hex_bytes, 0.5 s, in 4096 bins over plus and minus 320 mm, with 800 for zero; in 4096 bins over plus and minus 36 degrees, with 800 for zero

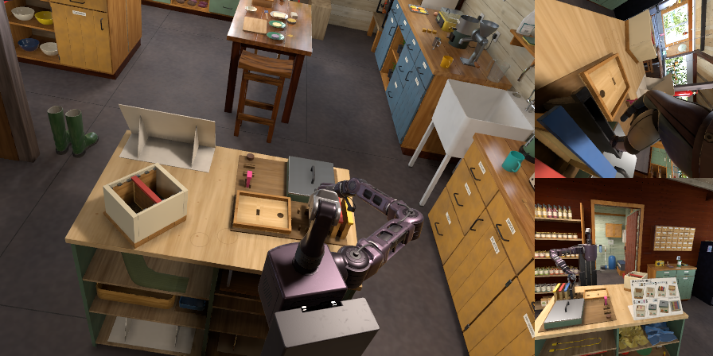R 422 1158 1234, 4 87 50, -100 3 4, 17, tips 13 19 104, 13 60 106, 6 37 62, -8 34 56, -18 33 50. Base. Camera 1327, 11 65 75, 99 -17 0

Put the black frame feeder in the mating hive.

83A80B8CA81F7F9814CC4800800800800800800800800800800800800800800800800800800
